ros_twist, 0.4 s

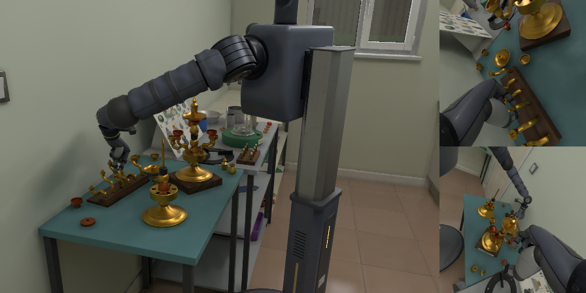R 373 -177 412, 0 0 -100, 28 96 0, 25, tips 15 19 124, 15 74 125, 6 44 74, -10 40 66, -21 40 59. L 569 272 101, -1 31 -95, -30 90 30, 0, tips 15 -35 124, 16 -57 125, 6 -44 65, -9 -41 57, -21 -41 52. Base. Camera -552 1018 656, 60 -73 -33, -76 -65 3

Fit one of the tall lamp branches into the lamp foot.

right_twist: {linear: {x: 0.000, y: 0.000, z: 0.000}, angular: {x: 0.00, y: 0.00, z: 0.00}}
right_gripper: {position: 0.024}
right_thumb: {thumb_x: 0.000, thumb_y: 0.000, thumb_z: 0.000}
right_index: {index_x: 0.000, index_y: 0.000, index_z: 0.000}
right_middle: {middle_x: 0.000, middle_y: 0.000, middle_z: 0.000}
right_ring: {ring_x: 0.000, ring_y: 0.000, ring_z: 0.000}
right_little: {little_x: 0.000, little_y: 0.000, little_z: 0.000}
left_twist: {linear: {x: -0.015, y: 0.003, z: 0.032}, angular: {x: 0.01, y: -0.01, z: 0.10}}
left_gripper: {position: 0.000}
left_thumb: {thumb_x: 0.000, thumb_y: 0.000, thumb_z: 0.000}
left_index: {index_x: 0.000, index_y: 0.000, index_z: 0.000}
left_middle: {middle_x: 0.000, middle_y: -0.003, middle_z: -0.003}
left_ring: {ring_x: -0.002, ring_y: -0.002, ring_z: -0.001}
left_little: {little_x: -0.001, little_y: -0.002, little_z: -0.002}
cmd_vel: {linear: {x: 0.000, y: 0.000}, angular: {z: 0.000}}
